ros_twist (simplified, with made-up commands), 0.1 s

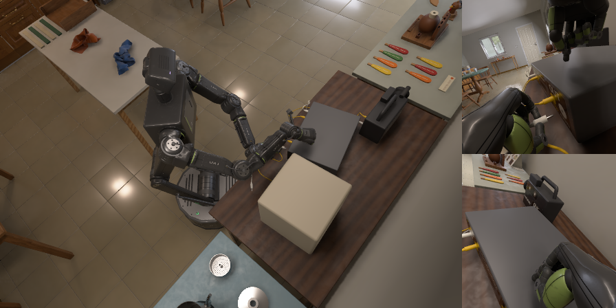R 655 -17 125, -1 24 -97, 100 3 0, 0, tips 21 44 80, 17 47 124, 6 44 75, -10 41 66, -22 39 60. L 533 -10 30, 51 6 -86, -48 -81 -34, 0, tips 18 -36 106, 19 -56 108, 7 -45 62, -11 -44 55, -22 -42 51. Base. Camera 445 -843 1501, -12 48 -87, 99 0 -14

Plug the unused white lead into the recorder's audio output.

right_twist: {linear: {x: 0.000, y: 0.000, z: 0.000}, angular: {x: 0.00, y: 0.00, z: 0.00}}
right_gripper: {position: 0.000}
right_thumb: {thumb_x: 0.000, thumb_y: 0.000, thumb_z: 0.000}
right_index: {index_x: 0.000, index_y: 0.000, index_z: 0.000}
right_middle: {middle_x: 0.000, middle_y: 0.000, middle_z: 0.000}
right_ring: {ring_x: 0.000, ring_y: 0.000, ring_z: 0.000}
right_little: {little_x: 0.000, little_y: 0.000, little_z: 0.000}
left_twist: {linear: {x: 0.005, y: -0.003, z: 0.001}, angular: {x: 0.00, y: 0.00, z: 0.00}}
left_gripper: {position: 0.000}
left_thumb: {thumb_x: 0.000, thumb_y: 0.000, thumb_z: 0.000}
left_index: {index_x: 0.000, index_y: 0.000, index_z: 0.000}
left_middle: {middle_x: 0.000, middle_y: 0.008, middle_z: 0.018}
left_ring: {ring_x: 0.000, ring_y: 0.000, ring_z: 0.000}
left_little: {little_x: 0.000, little_y: 0.000, little_z: 0.000}
cmd_vel: {linear: {x: 0.000, y: 0.000}, angular: {z: 0.00}}
